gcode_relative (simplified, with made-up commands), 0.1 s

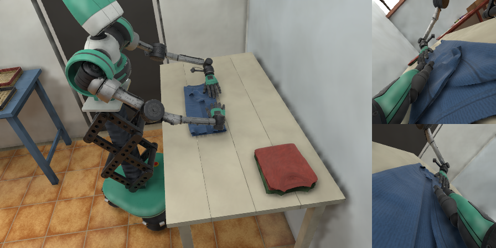R 530 -3 771, -2 39 -92, -2 92 39, 29, tips 56 104 74, 27 143 96, 4 153 102, -17 145 98, -40 124 84. L 509 237 769, 4 -39 -92, -13 91 -39, 29, tips 55 -104 74, 27 -144 95, 5 -152 103, -18 -145 98, -40 -122 86. Base. Camera 530 -1162 1751, -11 76 -65, 99 5 -11

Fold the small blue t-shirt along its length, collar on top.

T1 G91 G1 X-0.7 Y-0.7 Z8.4 A-0.4 B-0.4 C0.1 S29.9
T2 G91 G1 X-0.6 Y-0.6 Z8.4 A0.6 B0.1 C0.0 S27.8
T2 M100 (index) 0.0 1.8 0.8
T2 M100 (middle) 0.9 0.0 -0.5
